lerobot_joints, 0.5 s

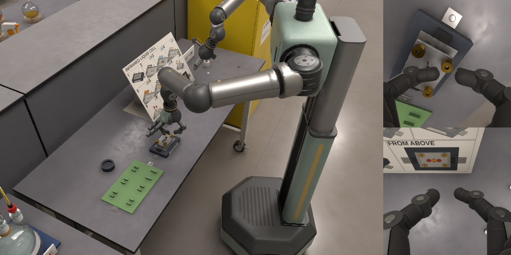R joints 100 75 -120 132 -65 -37 -108, 452 -374 142, 42 -16 -89, -36 -93 0, 17, tips 0 -18 145, 23 103 129, 0 16 146, -23 102 130. L joints 82 18 -103 83 -74 -5 158, 539 76 64, 0 0 -100, -100 -6 0, 17, tips 0 18 129, 23 -100 132, 0 -16 130, -23 -103 129. Torso joints 793. Base. Camera 368 1210 1146, 5 -74 -67, -100 -7 0
{"right_j1.pos": 100.3, "right_j2.pos": 74.8, "right_j3.pos": -119.9, "right_j4.pos": 131.7, "right_j5.pos": -64.8, "right_j6.pos": -36.7, "right_j7.pos": -107.9, "right_grip.pos": 13, "right_thumb_x.pos": 0.0, "right_thumb_y.pos": -18.4, "right_thumb_z.pos": 144.9, "right_index_x.pos": 23.0, "right_index_y.pos": 102.6, "right_index_z.pos": 129.1, "right_middle_x.pos": 0.0, "right_middle_y.pos": 16.2, "right_middle_z.pos": 146.4, "right_ring_x.pos": -23.0, "right_ring_y.pos": 102.1, "right_ring_z.pos": 129.5, "left_j1.pos": 82.4, "left_j2.pos": 18.1, "left_j3.pos": -103.0, "left_j4.pos": 83.1, "left_j5.pos": -73.7, "left_j6.pos": -5.4, "left_j7.pos": 158.3, "left_grip.pos": 13, "left_thumb_x.pos": 0.0, "left_thumb_y.pos": 18.1, "left_thumb_z.pos": 128.9, "left_index_x.pos": 23.0, "left_index_y.pos": -99.9, "left_index_z.pos": 131.6, "left_middle_x.pos": 0.0, "left_middle_y.pos": -16.2, "left_middle_z.pos": 130.4, "left_ring_x.pos": -23.0, "left_ring_y.pos": -102.6, "left_ring_z.pos": 129.3, "t1.pos": 793.5, "forward.pos": 0.0, "left.pos": 0.0, "turn_left.pos": 0.0}

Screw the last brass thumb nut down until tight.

{"right_j1.pos": 100.3, "right_j2.pos": 74.8, "right_j3.pos": -119.9, "right_j4.pos": 131.7, "right_j5.pos": -64.8, "right_j6.pos": -36.7, "right_j7.pos": -107.9, "right_grip.pos": 14, "right_thumb_x.pos": 0.0, "right_thumb_y.pos": -18.8, "right_thumb_z.pos": 144.7, "right_index_x.pos": 23.0, "right_index_y.pos": 102.5, "right_index_z.pos": 129.1, "right_middle_x.pos": 0.0, "right_middle_y.pos": 16.0, "right_middle_z.pos": 146.4, "right_ring_x.pos": -23.0, "right_ring_y.pos": 102.0, "right_ring_z.pos": 129.6, "left_j1.pos": 81.4, "left_j2.pos": 17.8, "left_j3.pos": -103.5, "left_j4.pos": 81.5, "left_j5.pos": -72.9, "left_j6.pos": -5.3, "left_j7.pos": 156.3, "left_grip.pos": 6, "left_thumb_x.pos": 0.0, "left_thumb_y.pos": 13.1, "left_thumb_z.pos": 128.9, "left_index_x.pos": 23.0, "left_index_y.pos": -103.1, "left_index_z.pos": 128.5, "left_middle_x.pos": 0.0, "left_middle_y.pos": -11.2, "left_middle_z.pos": 130.4, "left_ring_x.pos": -23.0, "left_ring_y.pos": -102.6, "left_ring_z.pos": 129.4, "t1.pos": 793.4, "forward.pos": 0.1, "left.pos": 0.1, "turn_left.pos": 0.0}
